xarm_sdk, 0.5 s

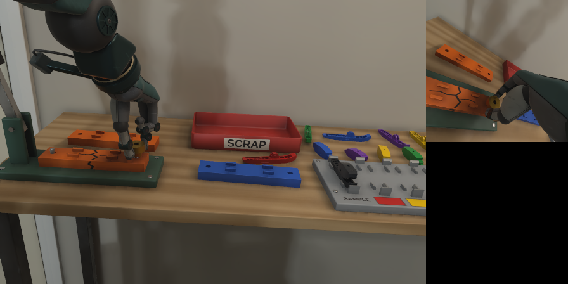R 520 -337 832, 0 0 -100, 79 -61 0, 13, tips 15 26 124, 15 64 125, 6 43 71. Camera -21 -330 1080, 89 -22 -40, -22 -97 5
arm.set_servo_cartesian([519.8, -337.3, 832.0, -179.9, 0.1, 52.3])
arm.set_gripper_position(117)
arm.move_thumb(14.9, 25.6, 124.2)
arm.move_index(15.0, 64.1, 125.3)
arm.move_middle(6.2, 43.5, 71.4)

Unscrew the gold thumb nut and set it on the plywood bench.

arm.set_servo_cartesian([535.6, -351.4, 859.3, -179.9, 0.0, 52.1])
arm.set_gripper_position(0)
arm.move_thumb(15.6, 39.6, 121.4)
arm.move_index(17.5, 51.7, 121.3)
arm.move_middle(6.3, 43.6, 65.5)
